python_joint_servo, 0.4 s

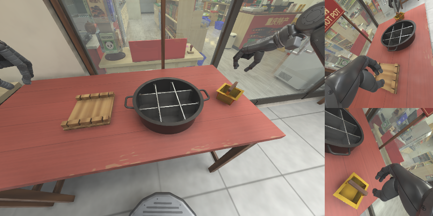R joints 105 47 -63 55 94 -79 -44, 673 -371 186, 17 -8 -98, 66 75 5, 28, tips 15 26 124, 24 69 126, 6 68 125, -10 40 66, -21 40 60. L joints 142 80 -89 99 115 -92 -11, 417 382 275, 0 0 -100, -77 64 0, 18, tips 15 -30 124, 23 -63 125, 6 -63 125, -10 -40 66, -22 -40 59. Torso joints 159. Base. Camera 181 1 435, 67 1 -74, 1 -100 0
right.servo_j([1.830, 0.818, -1.091, 0.967, 1.634, -1.381, -0.767])
right.gripper.move(0.028)
right.move_thumb(0.015, 0.026, 0.124)
right.move_index(0.024, 0.069, 0.126)
right.move_middle(0.006, 0.068, 0.125)
right.move_ring(-0.010, 0.040, 0.066)
right.move_little(-0.021, 0.040, 0.060)
left.servo_j([2.476, 1.394, -1.553, 1.732, 2.008, -1.613, -0.199])
left.gripper.move(0.018)
left.move_thumb(0.015, -0.030, 0.124)
left.move_index(0.023, -0.063, 0.125)
left.move_middle(0.006, -0.063, 0.125)
left.move_ring(-0.010, -0.040, 0.066)
left.move_little(-0.022, -0.040, 0.059)
torso.move(0.159)
base.move(0.000, 0.000, 0.000)

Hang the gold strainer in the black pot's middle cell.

right.servo_j([1.821, 0.783, -1.095, 0.873, 1.671, -1.469, -0.700])
right.move_thumb(0.015, 0.025, 0.124)
right.move_index(0.024, 0.069, 0.125)
left.move_thumb(0.015, -0.029, 0.124)
left.move_middle(0.007, -0.063, 0.125)
left.move_ring(-0.010, -0.040, 0.065)
